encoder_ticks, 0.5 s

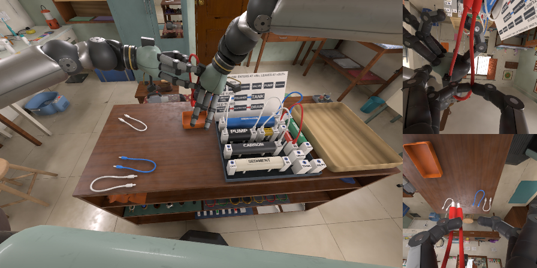R joints 120 21 -106 96 -49 33 -12, 529 67 1147, -2 48 -87, -98 -18 -8, 25, tips 0 -22 129, 23 103 129, 0 20 130, -23 103 129. L joints 95 66 -86 113 -15 31 0, 563 82 1265, 23 -96 -17, 97 23 -1, 0, tips 0 12 129, 23 -77 145, 0 -5 131, -23 -78 145. Torso joints 753. Base. Head 6 50. Camera 132 9 1474, 63 6 -77, 10 -100 0
3415,2288,842,3144,1485,2421,1914,25,0,-22,129,23,103,129,0,20,130,-23,103,129,3125,2802,1068,3332,1872,2397,2049,0,0,12,129,23,-77,145,0,-5,131,-23,-78,145,753,0,0,2048,2112,2622

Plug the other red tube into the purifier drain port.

3419,2358,851,3163,1471,2439,1927,24,0,-22,129,23,103,129,0,21,131,-23,103,128,3124,2802,1068,3331,1872,2397,2049,0,0,3,124,23,-77,145,0,8,122,-23,-79,145,753,0,0,2048,2112,2622
